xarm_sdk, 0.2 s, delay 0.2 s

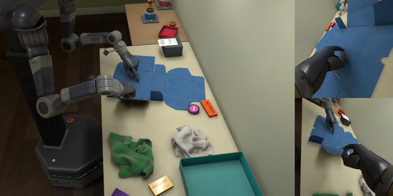R 459 -275 141, 4 8 -100, 43 90 9, 0, tips 32 78 94, 29 108 122, 5 40 64, -10 38 59, -22 38 54. L 433 67 5, 6 -5 -100, -83 55 -7, 0, tips 33 -78 95, 28 -112 121, 6 -40 64, -10 -38 59, -22 -37 54. Base. Camera 652 -1177 1034, -7 72 -69, 99 10 0
right.set_servo_cartesian([458.8, -274.9, 141.4, 174.8, 0.1, 154.2])
right.set_gripper_position(0)
right.move_thumb(32.4, 78.0, 94.4)
right.move_index(28.6, 108.3, 121.9)
right.move_middle(5.3, 40.3, 64.2)
right.move_ring(-9.5, 37.6, 58.5)
right.move_little(-22.1, 37.6, 54.1)
left.set_servo_cartesian([433.4, 67.5, 4.5, -175.9, -0.5, -123.3])
left.set_gripper_position(0)
left.move_thumb(32.8, -77.6, 94.6)
left.move_index(28.3, -111.9, 120.8)
left.move_middle(5.7, -39.8, 64.1)
left.move_ring(-9.7, -37.5, 58.8)
left.move_little(-22.0, -37.5, 54.4)
base.move(0.0, 0.0, 0.0)

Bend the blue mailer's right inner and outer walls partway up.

right.set_servo_cartesian([459.8, -274.6, 141.4, 174.9, 0.0, 154.3])
right.set_gripper_position(2)
right.move_thumb(32.3, 78.1, 94.3)
right.move_index(28.2, 109.7, 121.6)
right.move_middle(5.2, 40.3, 64.2)
right.move_ring(-9.7, 37.5, 58.9)
right.move_little(-22.0, 37.9, 54.2)
left.set_servo_cartesian([413.3, 51.2, -5.1, -179.7, -0.1, -123.5])
left.move_thumb(32.7, -78.2, 95.2)
left.move_index(25.1, -91.6, 125.9)
left.move_middle(5.7, -39.8, 64.0)
left.move_ring(-9.7, -37.1, 58.4)
left.move_little(-21.8, -38.0, 54.5)
base.move(0.0, 0.1, 0.0)
